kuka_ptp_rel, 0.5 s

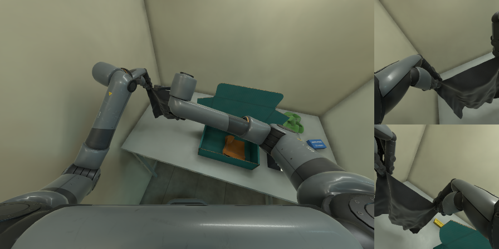R joints 49 26 -57 108 7 -91 82, 599 30 284, 27 9 -96, 95 -16 25, 0, tips 12 46 122, 23 47 124, 6 55 128, -12 43 118. L joints 22 28 -10 112 28 -72 23, 644 192 288, 24 -22 -95, -95 14 -27, 0, tips 14 -41 125, 24 -51 125, 6 -52 126, -13 -48 121. Torso joints 760. Base. Head 0 54. Camera 122 0 685, 58 0 -81, 0 -100 0

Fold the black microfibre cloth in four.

R: PTP_REL {A1 -0.42, A2 0.25, A3 -1.97, A4 -2.37, A5 -0.60, A6 2.91, A7 1.52}
L: PTP_REL {A1 -0.77, A2 -0.45, A3 -0.65, A4 -2.68, A5 -0.10, A6 3.02, A7 -1.36}
SET_torso({t1 -1.3})
